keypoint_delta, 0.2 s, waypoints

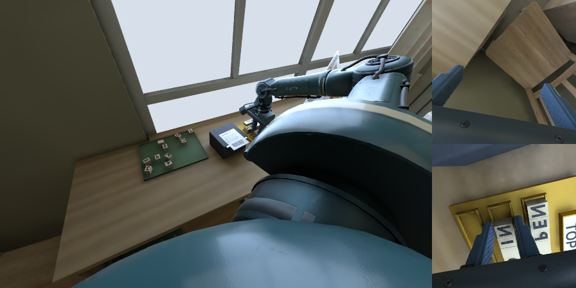R 185 479 555, 0 100 0, -51 0 86, 29. L -507 242 124, 0 100 0, -65 0 -76, 110. Base. Head -50 45. Camera 1291, 0 71 71, 100 0 0

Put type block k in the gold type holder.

R500496500 L500500500 B500500500
